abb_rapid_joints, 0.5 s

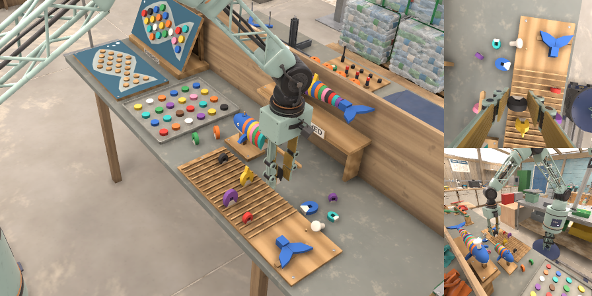R joints 47 50 88 0 42 72, 626 -644 106, 0 0 -100, -87 49 0, 47. Torso joints 188. Base. Camera -346 -917 1027, 70 33 -63, 43 -90 0
MoveAbsJ [47.2,50.5,87.6,0.0,41.9,71.8], vmax, fine, tool0;
g_MoveTo 46.7;
Set_torso [187.5];
Set_base [0.0,0.0,0.0];

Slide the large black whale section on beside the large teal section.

MoveAbsJ [47.7,56.3,70.8,0.0,53.0,71.3], vmax, fine, tool0;
g_MoveTo 37.1;
Set_base [-0.1,0.0,0.0];
